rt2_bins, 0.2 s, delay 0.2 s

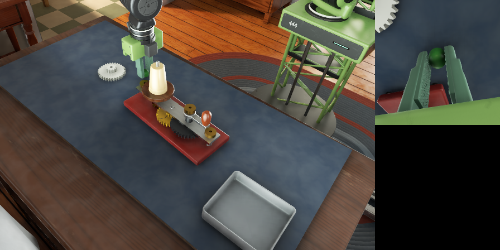R 839 -192 22, -1 0 -100, -100 0 1, 21. Camera 1302 413 606, -51 -46 -73, -71 71 5

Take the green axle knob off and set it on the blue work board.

0 128 128 128 128 128 128 179
